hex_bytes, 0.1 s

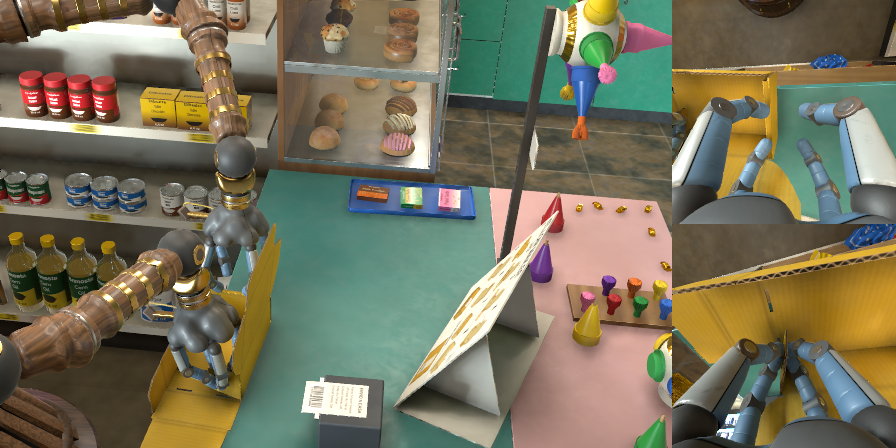R -184 1101 1095, 20 98 -8, 89 -14 44, 1, tips 0 -10 177, 11 2 178, 0 11 177, -10 -1 177. L -174 1051 1336, -2 100 -8, -58 6 81, 63, tips 0 42 179, 42 1 178, 0 -40 178, -42 0 179. Base. Camera 1140, 2 56 83, 100 -3 0

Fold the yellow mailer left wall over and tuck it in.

800800800800800800FFF80077F84D8BA80D8808008BA87A7467F987A800800800800800800A708008008008008008007FF7F280D800800800800800800
